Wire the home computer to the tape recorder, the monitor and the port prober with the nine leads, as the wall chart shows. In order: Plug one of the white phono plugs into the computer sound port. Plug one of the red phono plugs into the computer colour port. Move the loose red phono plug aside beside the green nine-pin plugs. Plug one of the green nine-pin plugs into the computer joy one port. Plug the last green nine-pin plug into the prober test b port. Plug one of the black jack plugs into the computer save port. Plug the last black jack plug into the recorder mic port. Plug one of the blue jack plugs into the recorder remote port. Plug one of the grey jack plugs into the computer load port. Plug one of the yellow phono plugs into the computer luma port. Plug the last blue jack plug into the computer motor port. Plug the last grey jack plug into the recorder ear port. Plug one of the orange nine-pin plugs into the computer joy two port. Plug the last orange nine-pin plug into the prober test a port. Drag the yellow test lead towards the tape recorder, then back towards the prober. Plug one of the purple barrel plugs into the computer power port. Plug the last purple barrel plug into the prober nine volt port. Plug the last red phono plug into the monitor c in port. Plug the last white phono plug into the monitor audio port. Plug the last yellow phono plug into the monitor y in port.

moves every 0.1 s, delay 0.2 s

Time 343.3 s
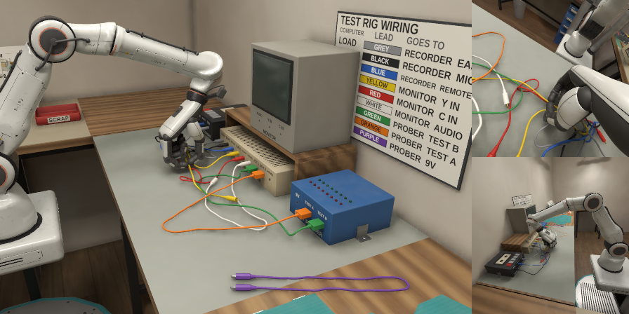C524 R464627519519598494410515459000t524556656i527575658m509561605r486557594l469555584e389532500

Rt503519489i504481487m500500495r500500496l501501496
Rt504525484i505474482r500500496
Ri505476483m500500495r500500496l501501496
Rm500500495r500500496l501501497
Rm500500496r500500496l501501497
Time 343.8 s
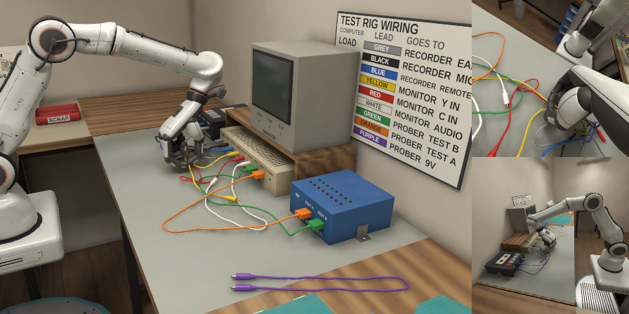C524 R464627519519598494410515459000t525558654i527573657m509562601r486557590l470556581e389532500

R497497499m500500496r499501496l500501497
R494493498m500500496r499501496l500500497
R488489498m500500496r500501496l500501497
R481487497500501500500m500501496r500501497l500501497
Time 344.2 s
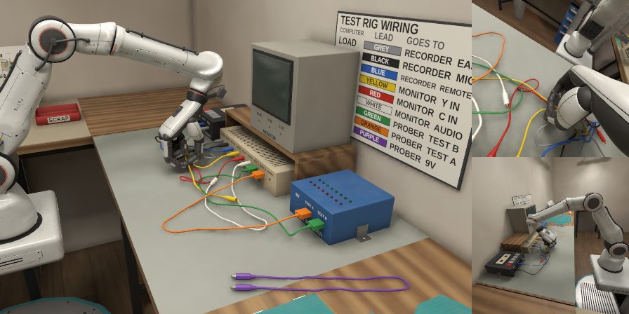C524 R463626519519598494410515459000t525558654i527573657m509562595r486557584l470558576e388531499

R475487498r500502498
R471489498500502501500m500502498r499502498l500501498
R469493499500501502500
R468495501500500503500m500501499r499502499
